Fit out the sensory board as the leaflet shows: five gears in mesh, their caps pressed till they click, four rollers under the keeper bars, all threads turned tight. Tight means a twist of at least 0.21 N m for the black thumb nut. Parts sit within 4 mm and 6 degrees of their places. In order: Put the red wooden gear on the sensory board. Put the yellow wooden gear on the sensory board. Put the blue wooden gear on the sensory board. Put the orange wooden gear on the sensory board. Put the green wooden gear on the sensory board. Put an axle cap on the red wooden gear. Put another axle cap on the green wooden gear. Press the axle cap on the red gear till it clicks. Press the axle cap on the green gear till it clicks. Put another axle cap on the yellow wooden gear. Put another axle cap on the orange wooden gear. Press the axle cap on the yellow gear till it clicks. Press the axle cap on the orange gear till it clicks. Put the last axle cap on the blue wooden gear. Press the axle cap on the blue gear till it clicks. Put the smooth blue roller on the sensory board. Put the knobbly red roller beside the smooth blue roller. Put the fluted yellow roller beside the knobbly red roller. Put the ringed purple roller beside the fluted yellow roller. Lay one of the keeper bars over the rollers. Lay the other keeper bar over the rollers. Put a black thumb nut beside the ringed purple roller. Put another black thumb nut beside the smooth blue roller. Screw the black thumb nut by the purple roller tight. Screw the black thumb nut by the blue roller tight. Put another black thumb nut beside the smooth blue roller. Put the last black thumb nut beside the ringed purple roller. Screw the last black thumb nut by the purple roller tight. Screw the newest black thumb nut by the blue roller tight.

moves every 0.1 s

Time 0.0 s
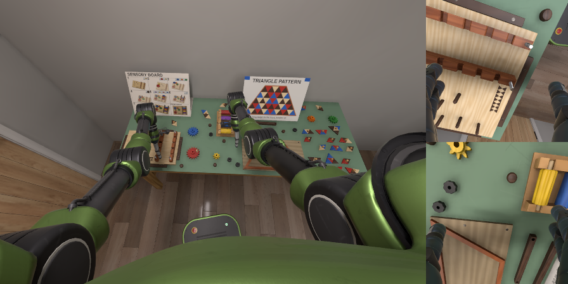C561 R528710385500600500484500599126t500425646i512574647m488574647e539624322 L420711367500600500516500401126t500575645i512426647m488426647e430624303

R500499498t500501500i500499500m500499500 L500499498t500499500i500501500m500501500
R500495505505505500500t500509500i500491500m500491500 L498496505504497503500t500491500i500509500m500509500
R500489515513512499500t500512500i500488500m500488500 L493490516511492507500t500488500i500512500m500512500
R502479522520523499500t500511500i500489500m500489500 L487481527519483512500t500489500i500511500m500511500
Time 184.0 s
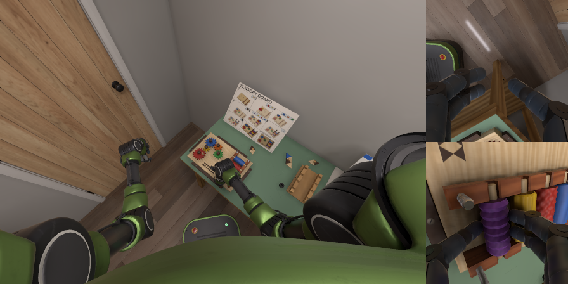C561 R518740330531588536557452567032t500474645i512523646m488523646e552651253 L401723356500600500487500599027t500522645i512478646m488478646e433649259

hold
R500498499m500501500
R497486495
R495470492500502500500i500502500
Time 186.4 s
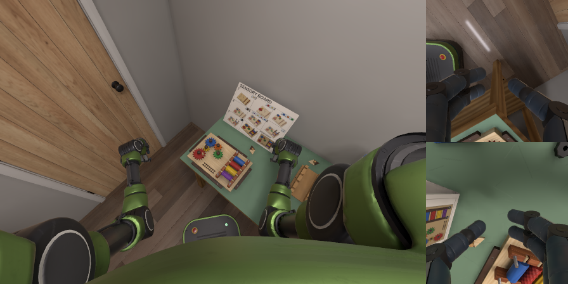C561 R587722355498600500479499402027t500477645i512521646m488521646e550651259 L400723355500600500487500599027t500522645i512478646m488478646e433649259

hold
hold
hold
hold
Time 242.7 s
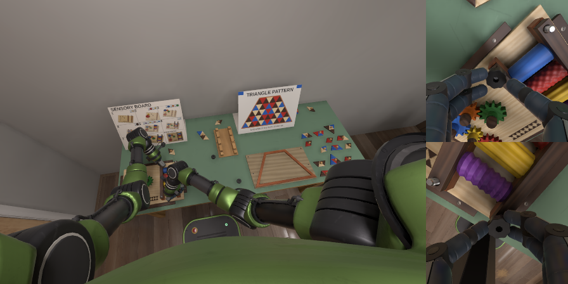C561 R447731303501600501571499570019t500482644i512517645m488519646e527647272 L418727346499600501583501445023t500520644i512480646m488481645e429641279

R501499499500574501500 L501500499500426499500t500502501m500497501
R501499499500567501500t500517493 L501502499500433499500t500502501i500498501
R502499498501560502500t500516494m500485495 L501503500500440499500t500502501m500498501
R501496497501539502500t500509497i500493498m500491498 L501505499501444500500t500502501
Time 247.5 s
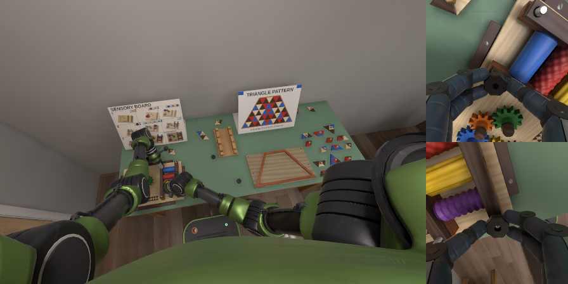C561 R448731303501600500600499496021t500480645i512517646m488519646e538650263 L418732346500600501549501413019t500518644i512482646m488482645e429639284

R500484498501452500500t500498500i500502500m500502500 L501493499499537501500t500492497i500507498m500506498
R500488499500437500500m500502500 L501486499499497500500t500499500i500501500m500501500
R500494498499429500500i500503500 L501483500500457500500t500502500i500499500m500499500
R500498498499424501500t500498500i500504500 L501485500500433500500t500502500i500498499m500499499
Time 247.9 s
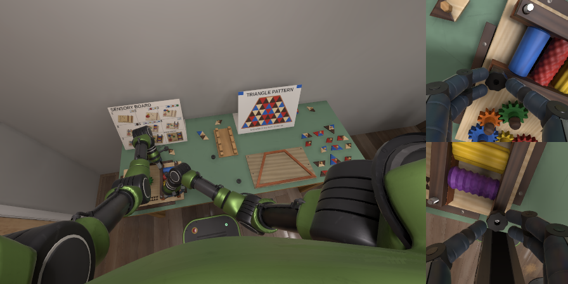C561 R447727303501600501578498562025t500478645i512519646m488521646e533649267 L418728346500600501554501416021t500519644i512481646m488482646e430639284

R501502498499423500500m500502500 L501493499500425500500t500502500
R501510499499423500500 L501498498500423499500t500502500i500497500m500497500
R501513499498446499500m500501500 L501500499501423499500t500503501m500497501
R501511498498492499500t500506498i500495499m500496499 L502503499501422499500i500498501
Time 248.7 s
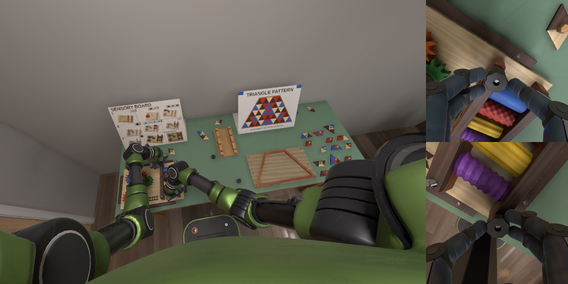C561 R447731303501600500573499568022t500480645i512518646m488520646e527647272 L418730347500600499579501562025t500522645i512479646m488479646e433649260

R500499500500574501500t500521490i500485494m500484494 L501503500501534500500t500496500i500504500
R500499500501566501500t500518492i500487495m500487496 L500501500501555500500t500496498i500503499m500502499
R500499500501559501500t500518493i500486495m500487496 L500500500501557500500t500490496i500510497m500507498
R500495500501536502500t500509497i500493498m500494498 L501500498500555500500t500485493i500513495m500511496
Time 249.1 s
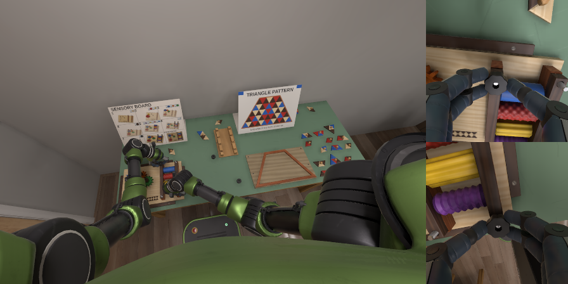C561 R448731303502600499600498498019t500482644i512517646m488518645e537650264 L419731347499600501600501509020t500519644i512482646m488482646e431646267

R500490499501500502500t500499500i500501500m500500499 L501499498500555500500t500486494i500511496
R500485499501467501500t500498500i500502500m500501500 L501499498499557500500t500485495i500511497
R500485499500445500500t500499500m500502500 L501498499499562500500t500485495i500512496m500511496
R500490499500433500500 L500498499499568500500
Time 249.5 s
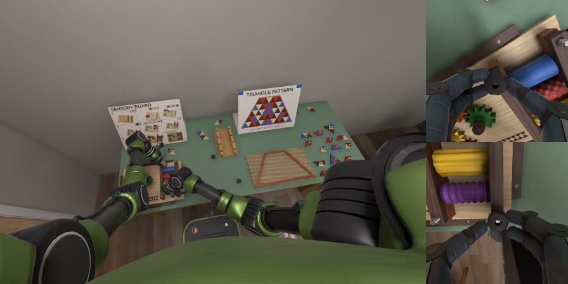C561 R447728303501600501595498532023t500480644i512519646m488519645e536650265 L418731346500600501583501444019t500518644i512482646m488482645e428642278

R501497498499426500500t500499500i500503500m500501500 L500499499499573500500t500486495
R500499498499423501500t500498501m500502501 L500498499499573501500t500488496i500510497m500509497
R501505498498422500500m500502501 L501492499499537501500t500495498i500504499m500504499
R501512498498425500500t500500501i500499501m500500501 L502485499499488501500t500501500i500499500m500499500
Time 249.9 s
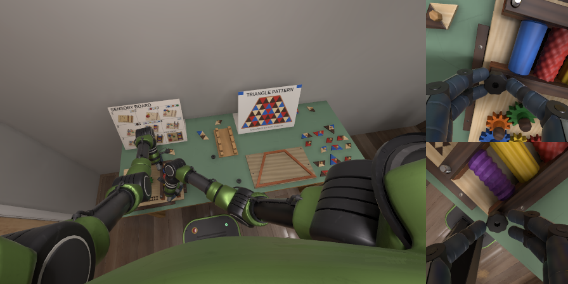C561 R447728303500600502536498593027t500478645i512521646m488521646e525647272 L418731346500600501531501405020t500519645i512481646m488482646e430638286

R501512498498462499500t500501500i500499500m500499500 L502484499500448500500t500502500i500498500m500498500
R501507497499511499500t500505498i500496499m500496499 L501488499500429500500t500502500
R502503498499552499500t500506498m500496499 L501495498500424499500i500497500m500498500
R502500498500571500500t500507498i500495499m500494499 L502498499500423499500t500502500m500498500
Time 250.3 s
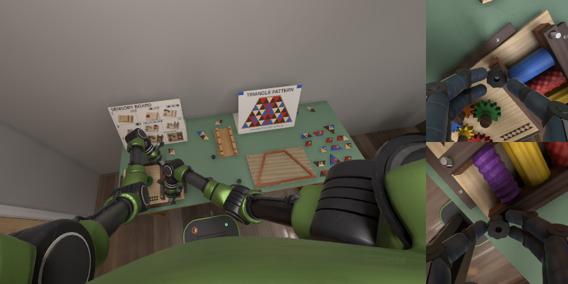C561 R448731303501600501545499589023t500480644i512519646m488520646e522645275 L419727346499600500589501455024t500521645i512479646m488480646e429642278

R502499499500576501500m500494498 L503501500501423499500t500502500i500498500m500498500
R501499499500576501500t500507498i500495499m500494498 L502504499501423499500t500502501m500498501
R501500499501570502500t500508498i500494498m500493498 L501507499501429499500t500502501
R500499499501563502500t500509497i500494498m500493498 L501508499501437499500
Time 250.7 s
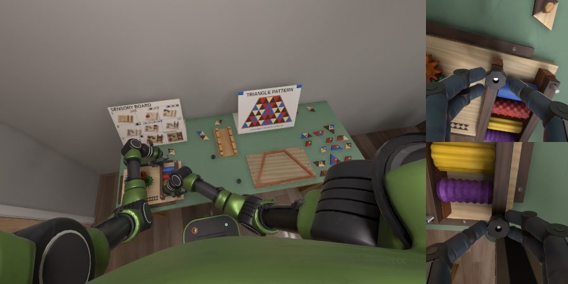C561 R447731303502600500597498524021t500480644i512518646m488519646e534649267 L418729347500600499592500538028t500523645i512478646m488478647e431647264

R501499499501553502500t500507498i500495498m500494498 L501509500501447500500t500497500i500503500m500503500
R500494498500522501500t500502499i500498499m500498499 L501507499501478501500t500497499i500502499m500502499
R500488498500486501500t500499500i500501500m500501500 L501505499501513501500t500489497i500508498m500508498
R500485498501456500500t500498500i500502500m500502500 L501502499501543501500t500499500i500501500m500501500
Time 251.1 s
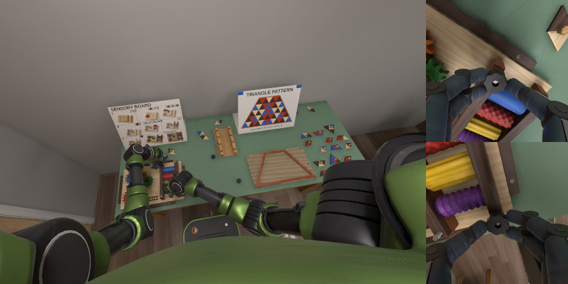C561 R447729303501600500600499505023t500479645i512520646m488519646e538650264 L418731347500600500583500555022t500519645i512480646m488481646e433649259

R500488499501439500500 L500501499501561500500t500492498i500506499m500506499
R500494499500429500500i500501500m500502500 L500500499500570500500t500485494i500513496m500511496
R500498499499424500500t500499500i500502500m500502500 L500499499499575500500t500481492i500517494m500514495
R500501499499423500500t500498501i500502501 L501499499499577500500t500484493i500515495m500511496
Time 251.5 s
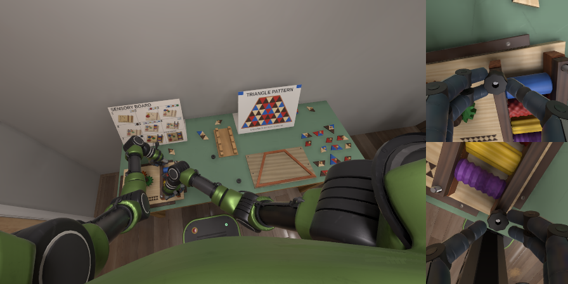C561 R447727303500600502566498575026t500478645i512521646m488521646e531648270 L418731346499600501598501479019t500518644i512480646m488483645e429645272

R501509499499423499500 L501498499499577500500i500515495
R502513498498438499500t500503501i500496501m500496501 L501498499499577500500t500485494
R502511498498482499500 L501498499499577500500t500486495
R502505498499529499500t500504500i500496500 L501496499498563500500t500491497i500510497m500507498
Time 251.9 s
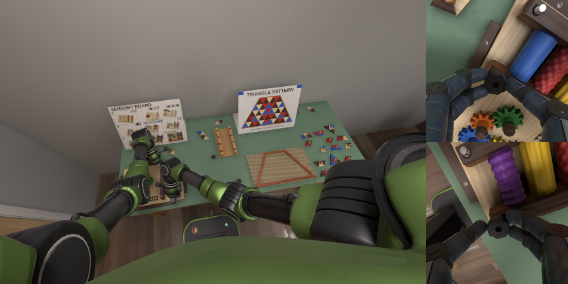C561 R448731303500600501517499599024t500479646i512519647m488520647e519643277 L418731346500600502545501411019t500518644i512481646m488484645e430639284

R502502499500562500500t500503499i500498499m500498499 L502489500499518500500t500498499i500502499m500501499
R502500499500574500500t500508496i500495497m500493496 L503484500499471501500t500501500i500499500m500499500
R502499499500577501500t500510496i500493497m500491496 L503484500500439500500t500502500i500498500m500498500
R501499498501575501500t500509497i500495498m500492497 L502490499500429500500
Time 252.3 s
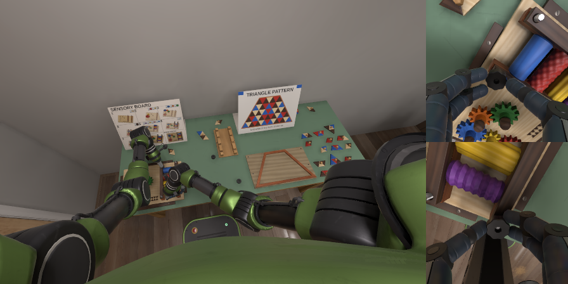C561 R447731303502600500584498554020t500481645i512516645m488520646e529648269 L418727346499600501568501427022t500520644i512479646m488482646e429640282

R500498498501568501500t500512496i500492498m500489497 L501497497500433499500t500502500m500497500
R500498498501561502500t500514495i500491497m500488496 L501499498500440499500t500502500m500497500
R500496498501542502500t500508497i500494498m500492498 L501500499500444499500t500502501m500497501
R500491498500507502500t500501500i500499500m500499500 L502502499501445499500t500502501
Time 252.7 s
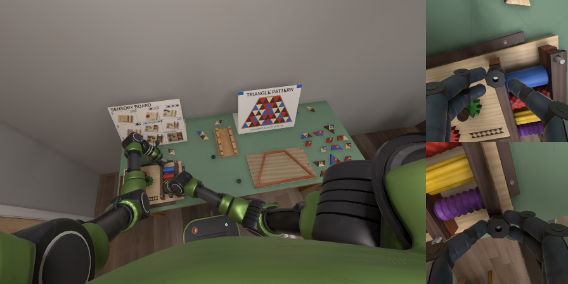C561 R448731303501600500600499493020t500481645i512516646m488520646e538650263 L418727346500600500599500489027t500522645i512478646m488479646e429644272

R500485498500474501500t500498500i500501500m500501500 L501503499501444500500m500498501
R500484498500449500500t500497500i500502500m500502500 L501506499501440500500i500499500
R500489498500435500500i500501499 L500510499501434500500t500499500i500500501m500501500
R500496498499427500500i500503500 L501511499501459500500i500500501
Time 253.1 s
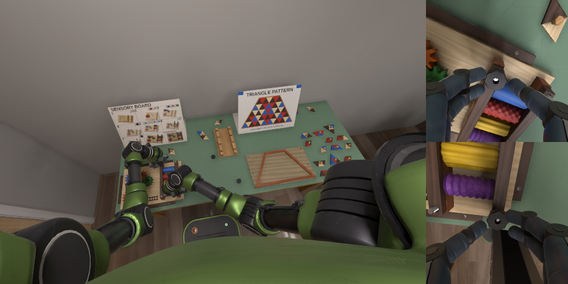C561 R447727303501600501588498548025t500478645i512518646m488522646e535650266 L418730347500600499582500557028t500523645i512478647m488478647e433648261

R500499499499424500500t500499500i500504500 L501508499501504500500t500492498i500505499m500506499
R500504500499423500500t500499501m500501500 L501503500501546501500t500496500i500504500m500504500
R501512500498423500500i500501501m500499500 L500501500500568500500t500494498i500506498m500505498
R501513499498454499500 L501500499500575500500t500488495i500512496m500509497
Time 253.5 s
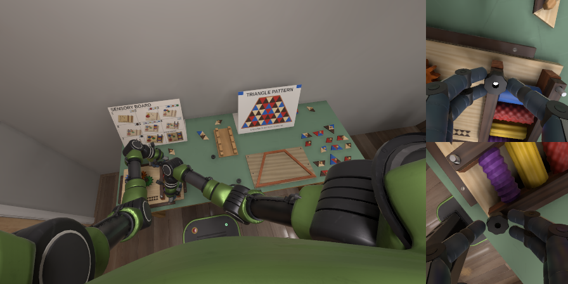C561 R447730303499600501519499598028t500477646i512522646m488522646e522645275 L418732347499600500599501515021t500519645i512480647m488482646e431647266

R501509498498502499500t500508498i500494499m500494499 L501499498499577500500t500483492i500516494m500512495
R501504498500546499500t500505500i500496500m500496500 L502498498499578500500t500485494i500513496m500510497
R502501498500569500500t500507498i500495499m500495499 L502497498499578500500m500510497
R502500499500576500500t500512495i500492497m500488496 L502497499499578500500t500493498i500506499m500505499
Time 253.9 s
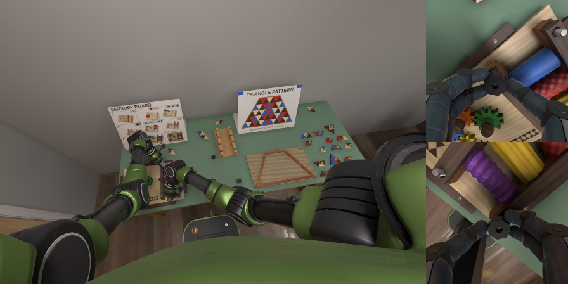C561 R447731303501600501560499580022t500481645i512518646m488521647e524646273 L418732346499600501573501432019t500518644i512481646m488483646e429641280

R502500499500577501500t500515494i500489496m500485495 L501497499499577500500t500501500i500500499m500500499
R501499499500573501500t500506498i500495498m500494498 L501497499498562500500t500502500i500499499m500499499
R501499498501565502500t500498501i500501501m500501501 L501497498498538500500t500502500i500498500m500498500
R501499498501558502500t500497501i500503501m500503501 L502498498i500499500m500499500
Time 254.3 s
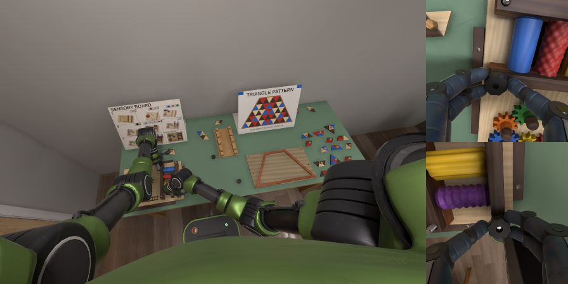C561 R447731303502600500599498511022t500481645i512518646m488521647e535650265 L418731346501600500517500401024t500521644i512480646m488480646e431638286

R501499498501542502500t500496500i500504500m500504500
R500499497501525501500t500497500i500503500
Rm500501500 Lt500499500
Lm500502500
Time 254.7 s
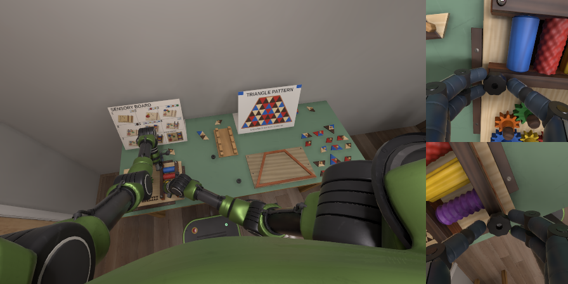C561 R447731303501600500598499481029t500477645i512522647m488524647e538650263 L418731346500600500515500401024t500521644i512479646m488479646e431637287

hold
Lm500503499
R501498500500494500500 L502497499500495501500
R502493500500478501500 L502493499501479501500
R502487500500462501500 L501487500501462501500
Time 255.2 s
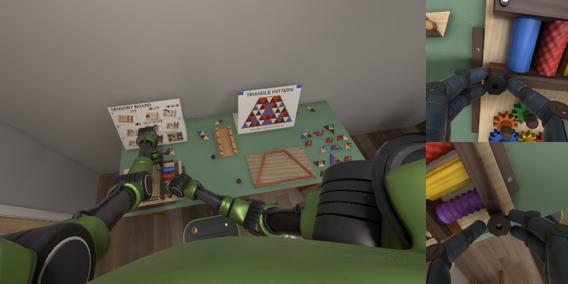C561 R447731303501600500599499488029t500477645i512522647m488524647e538650263 L418731346500600500522500402024t500520644i512479646m488479646e431638287

R502486500500447501500 L501486500501448500500m500503499
R501490499500436501500t500499501i500501500 L500490500501437500500
R501495499499428501500t500499500 L501496499501430499500t500501500i500499500m500499500
R500498499499424500500t500499500m500499499 L501498499501425499500t500502500m500497501
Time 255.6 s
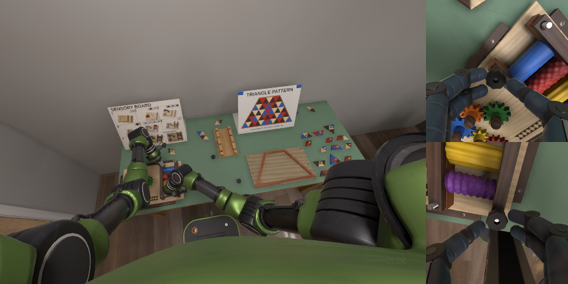C561 R448727303500600501584499554029t500477646i512522647m488524647e533649267 L418727347498600501578502438023t500520644i512479646m488482645e429641279

R500502499499423500500 L501500499501423499500t500503501m500496501
R501510499500423499500 L501502499501423499500i500499500m500497501
R502513498499446499500t500505500i500495500m500495500 L501506499501423499500t500502501m500498501
R502510498499493499500m500496500 L501510499501423499500
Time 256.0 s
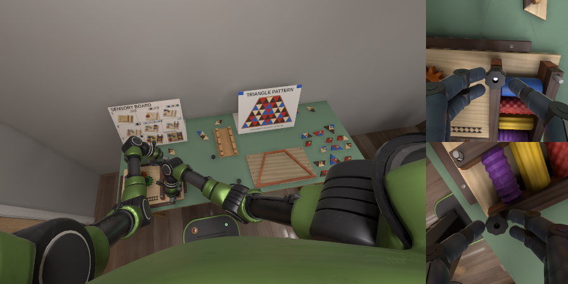C561 R448730303499600501515499599028t500477645i512522647m488522646e520644276 L419728347499600499597501522028t500523645i512478646m488478646e431647265

R502505498499538499500m500496500 L501511500502446499500t500496500i500504500m500504500
R502501500500566500500t500503499i500498499m500498499 L502507500502493500500t500495500m500505500
R502500500499575500500t500509496i500495498m500494498 L501503500502538501500
R501500500499577501500t500514494i500491496m500490496 L501501499501566501500t500498499i500501500m500502500
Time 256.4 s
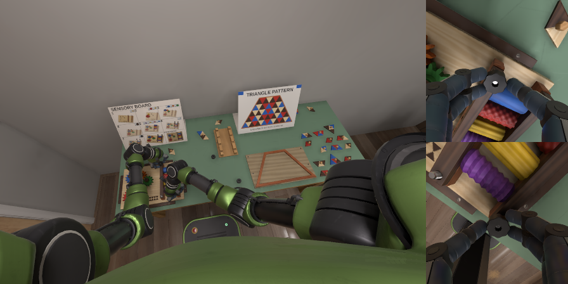C561 R447731303500600501565499576023t500479645i512519646m488519646e527647272 L418731347499600500588501548023t500520646i512479647m488481647e432648262

R500500500499574501500 L500500500500572500500t500491496i500508497m500506497
R501499500500567501500t500514494i500490496 L501499500499567500500t500486494i500513495m500510496
R501499500501561501500t500515494m500491497 L501498499499561500500t500488495i500511496m500509497
R501495499501534501500t500507498i500495499m500496499 L501498499499558500500t500487495i500512496m500510497
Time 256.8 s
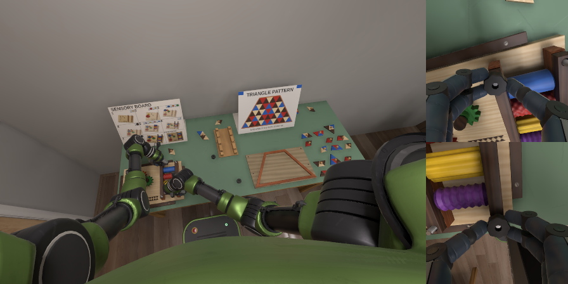C561 R448731303501600499600499506021t500480644i512518646m488518645e537650264 L419732346499600501596501472019t500518644i512481646m488482646e429643275

R501490499501498502500t500499500i500500501m500501500 L501497499499557500500t500486495
R501485499501465501500t500498500i500502500m500502500 L501497500499558501500m500511497
R501486499501444501500 L501498500499563501500
R500491499501432501500 L501497500499564501500t500489496i500510497m500509497
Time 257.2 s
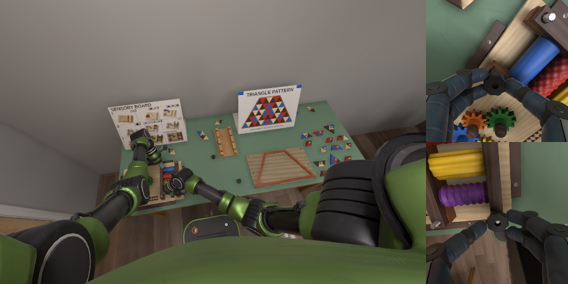C561 R448728303500600500597500525024t500479645i512520646m488520646e537650265 L418732346499600501558501418019t500518644i512481646m488483646e429639284

R501497499500426501500t500499500i500502500m500502500 L502491500499530500500t500496499i500504499m500503499
R500499499499423500500t500498501m500502501 L502484500499484500500t500501500i500499500m500499500
R501506498499422500500i500502501m500502501 L502483501500446500500t500502500i500498500m500498500
R501512498499428499500t500501501i500498501m500499501 L502488500501429500500m500499499
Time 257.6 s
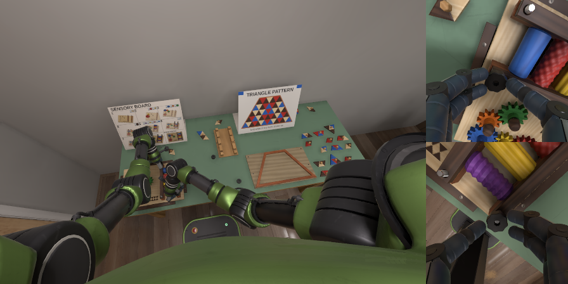C561 R447728303499600501543499590028t500477645i512521646m488522646e525646273 L418728346499600501554501416022t500520645i512481646m488481646e430639283

R501512497499468499500t500504500i500496500m500496500 L502496498501425499500t500501500i500499500m500498500
R501507498499516499500t500503499i500498499m500498499 L502499498501423499500t500502500i500499500m500498500
R502503499499555499500t500509497i500494498m500494498 L501501499501423499500t500503501i500498501m500498501
R502500500500572500500t500514494i500491496m500489496 L502503499501423499500
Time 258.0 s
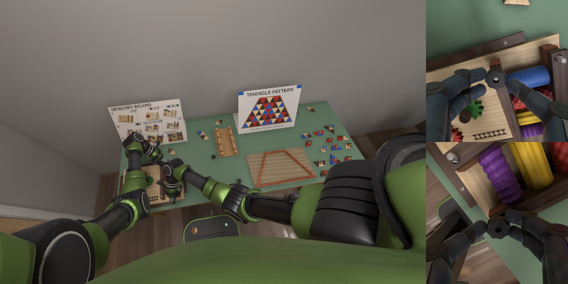C561 R448731303500600500537500593023t500480645i512518646m488521646e523645275 L419728347499600500599501489025t500521645i512479646m488479646e431645271

R502499499500577500500t500516493i500489496m500486495 L502508499501423499500t500502501m500498501
R502499499500577501500m500485495 L501511499501428499500t500498500i500503500m500504500
R501499499500571501500t500517494i500489497m500484495 L500510499501462500500t500497499i500503499m500503499
R501499499500564502500 L501506499501503500500t500490496i500508497m500509497
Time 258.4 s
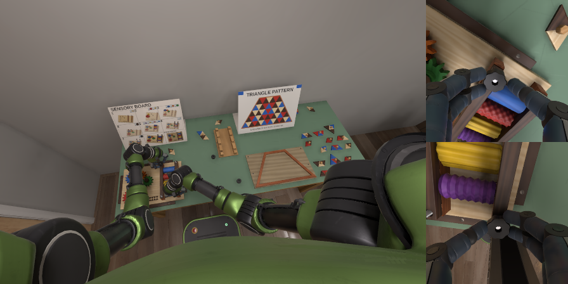C561 R447732304501600500595499531019t500481644i512516645m488519646e534649267 L419731347500600499578500563025t500521645i512479647m488480647e434649259

R501497498500550502500t500512496i500492498m500489497 L501503499501536501500t500483493i500514495m500513495
R501492498500516502500t500503499i500498499m500497499 L501501499501551501500t500485494i500512496m500511496
R500487497500481501500t500499500i500501500m500501500 L501500500501556501500t500484494i500515495m500513496
R500485498500453501500t500499499i500502499m500502499 L501500500500560500500t500483493i500517494m500514495
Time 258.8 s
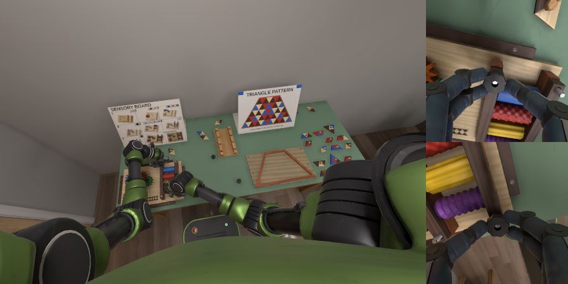C561 R448730303500600500600500501022t500479645i512517646m488520646e538650264 L419731346499600500598501520019t500518643i512480646m488483645e431647266

R500488498501437501500t500500499m500502500 L500500500499567500500t500482493i500518494m500515495
R500494499500429501500i500501500m500501500 L500500500499573500500t500483493
R500498499500424500500t500498501i500503501m500501501 L501500500499576500500i500517494m500514495
R500502500499423500500t500498501i500504501 L501500500499577500500
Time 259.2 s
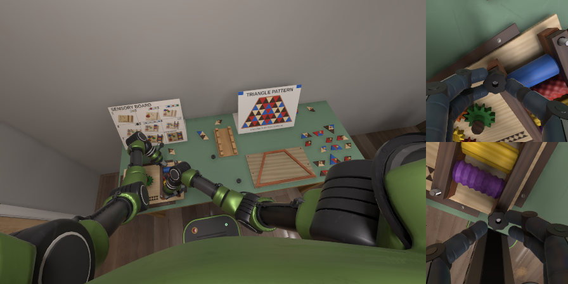C561 R447728303500600501571499571024t500479644i512519645m488521646e530648270 L418732347499600501583502444019t500518643i512481646m488483645e428641280

R501510500499423500500t500497501m500501500 L502500500498578500500
R502513499499446499500t500500501i500501501m500499500 L502496500498556500500t500491497i500509498m500507498
R502510498499492499500t500505499i500496500m500495499 L503489500499509500500t500499500i500501500m500501500
R502504499499538499500t500501500i500499500m500498500 L504485500500463500500t500501500i500499500m500499500
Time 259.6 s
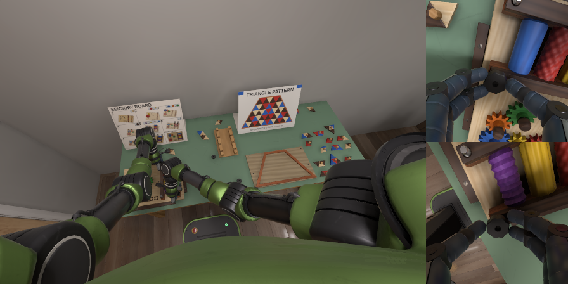C561 R448731303499600500513500599025t500479645i512521646m488521646e519644277 L418731346500600500533501405021t500519644i512480646m488483646e431638286

R502501499499566500500t500503499i500498499m500497499 L504486500500435500500i500499500m500499500
R502499498500575500500t500512496i500492497m500490497 L504490500500426500500t500499499
R501499499500577501500t500521491i500485495m500484494 L502497498500424499500t500501500m500497500
R500499500500573501500t500522490i500485494m500484494 L501502499501426499500t500503501i500498500m500496500
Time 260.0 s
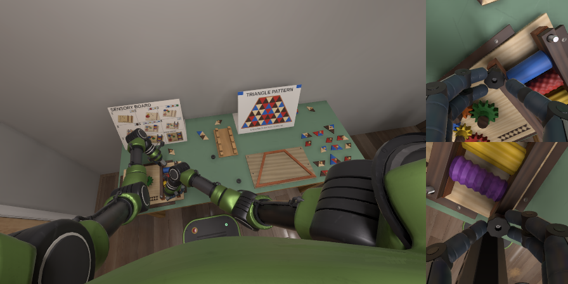C561 R447731303501600500581499559021t500480645i512518645m488518646e530648269 L419727347499600500590501457022t500520644i512480646m488482646e429643277

R500499500500567501500t500521491i500485495 L500508499501433499500
R501499500500560501500t500519492i500487495m500486495 L500513500501440499500t500503502i500500501m500499501
R501495499501534501500t500509497i500494498m500493498 L500512499501466500500t500497501i500504501m500503501
R501489499501497502500t500499500i500501500m500499500 L501507499501502500500m500500501
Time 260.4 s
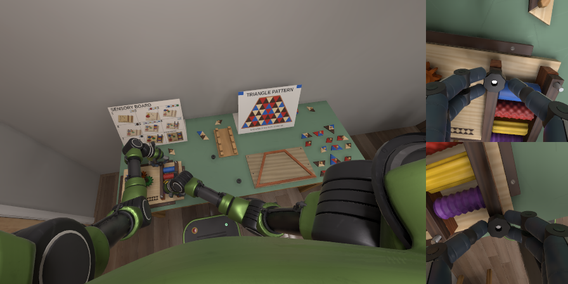C561 R448732303501600499600499494020t500481644i512518645m488518646e538650264 L419731347500600500597500525027t500522645i512479647m488479647e431647266

R501485498501465501500t500498500i500502500m500502500 L501503498501535501500t500497499i500502499m500502499
R500485499501443501500 L501501499500557501500t500491496i500508497m500507497
R500492499501432500500 L501500499500568500500t500494497i500506497m500506498
R500497500500425500500i500502500m500502500 L501499499499574500500t500492497i500508497m500507498
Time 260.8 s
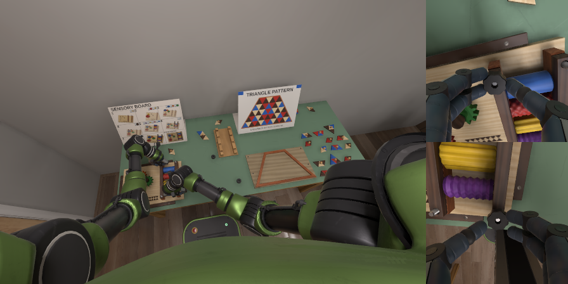C561 R447728303500600501590499544024t500479644i512519645m488520646e535650267 L418732347499600501596502474021t500518644i512480646m488481646e429643275

R500500499499423500500t500498501i500502501m500502501 L501499499499577500500t500488495i500511496m500510497
R501506499499422500500i500503501 L501499499499578500500t500486494i500511496m500511496
R502512498499428500500t500501501i500499501m500498501 L501497499498572500500t500489495i500509497m500509497
R502512498499467500500t500503500i500496500m500496500 L502491499499532500500t500496499i500503499m500503499
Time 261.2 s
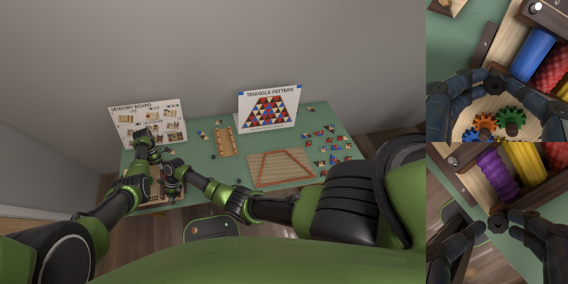C561 R448730303499600501523499597027t500478645i512522646m488522647e521645275 L418732346500600501541501409019t500518644i512482646m488481645e430638285

R501507498499516499500t500502500i500498500m500498500 L503484500499484501500t500501500i500499500m500499500
R501502499499555499500t500509497i500493498m500493497 L503484500500446501500t500502500i500498500m500498500
R502500498499572500500t500516494i500489496m500487495 L503487500500429500500
R502499498499576501500t500517493i500488495m500485494 L502495497500425499500t500502500i500498500
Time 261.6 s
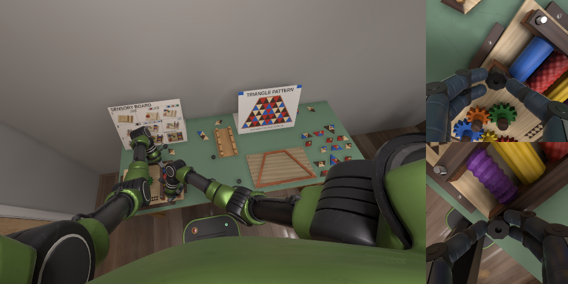C561 R447732303500600501556499583020t500481644i512516645m488520646e526647272 L419728346499600501571502429023t500520644i512480646m488480646e430641280

R502499499499577501500i500490497m500484495 L501499498501424499500t500503501i500498501m500498501
R501499498499571501500t500514495i500491497 L501501499501429499500
R501499498500564501500t500513495m500485495 L501503499501436499500i500498501
R501497497500550501500t500509497i500494498m500489497 L501504499501442499500t500502501i500499500
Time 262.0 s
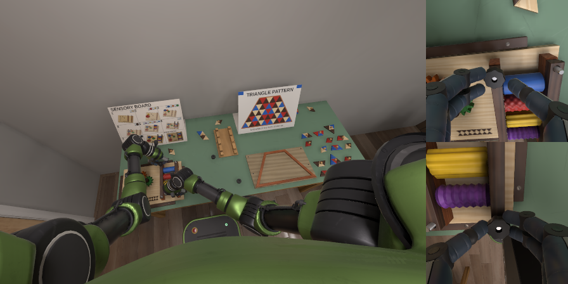C561 R447732303501600500599499514019t500482644i512516645m488520647e536650265 L419728346499600500600501505027t500522645i512478647m488478647e431646268

R501492497500516501500t500503499i500498499m500497499 L501507499501444500500
R500487496500481501500t500499500i500501500m500501500 L500510499501444500500
R500485497501453501500t500498500i500502500m500503500 L500509499502452500500
R500488498501437501500 L500507499502469500500
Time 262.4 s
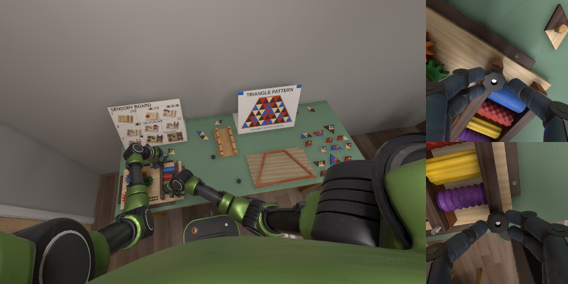C561 R447729303500600500599500516022t500480645i512518646m488521647e537650264 L419731347500600499577500564029t500524645i512477647m488478647e434649258

R500494499500428501500i500502500m500502500 L501503499
R500498499500424500500t500498500i500503500
R500503500499423500500i500504501 L500501499500499501500
R501510499499423500500t500498501 L500500499
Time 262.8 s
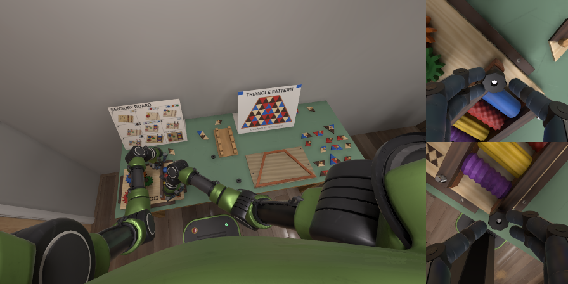C561 R447728303499600501553499585026t500478645i512520646m488523647e527647272 L419731347500600501568500573029t500524645i512477647m488478647e435649256

R501513499499434499500
R502509498499458499500t500499501
Rt500499500i500501500
hold
